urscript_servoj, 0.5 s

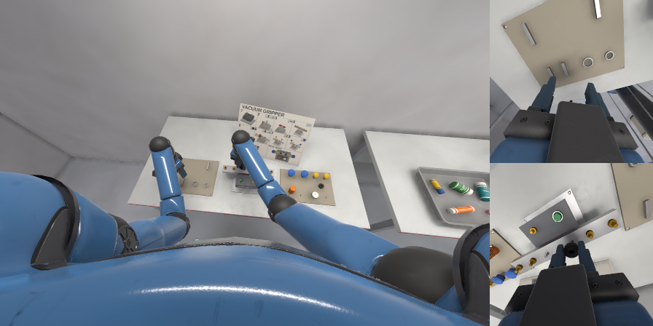R joints -33 29 71 0 -100 -130, 524 68 141, 0 0 -100, 30 95 0, 27. L joints 24 10 99 0 -109 -54, 458 384 142, 0 0 -100, -50 -87 0, 59. Torso joints 834. Base. Head 6 59. Camera 98 8 894, 51 5 -86, 10 -99 0
servoj([-0.5673, 0.5051, 1.2308, 0.0027, -1.7391, -2.2656]) # right
rq_move(181) # right
servoj([0.4172, 0.1763, 1.7268, -0.0018, -1.9005, -0.9394]) # left
rq_move(95) # left
set_torso([0.834])
set_base([0.000, 0.000, 0.0000])
set_head([0.1026, 1.0326])

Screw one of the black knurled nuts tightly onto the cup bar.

servoj([-0.5650, 0.5065, 1.1855, 0.0026, -1.6950, -2.2678]) # right
rq_move(255) # right
set_base([0.000, 0.000, -0.0003])
